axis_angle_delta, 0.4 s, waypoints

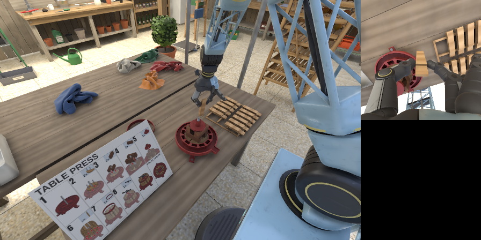R 587 -266 180, 6 -7 -100, -42 -91 4, 25, tips 0 -25 176, 30 121 160, 0 23 178, -30 119 162. Camera 219 372 744, 46 -55 -70, -76 -65 2

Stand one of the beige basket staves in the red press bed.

position: 0.2 8.3 1.6; rotation: 0.33 0.67 -0.66 10.3; gripper: 2.1; thumb: 0.0 0.2 0.0; index: 0.0 0.0 0.0; middle: 0.0 -0.2 0.0; ring: 0.0 0.4 -0.4
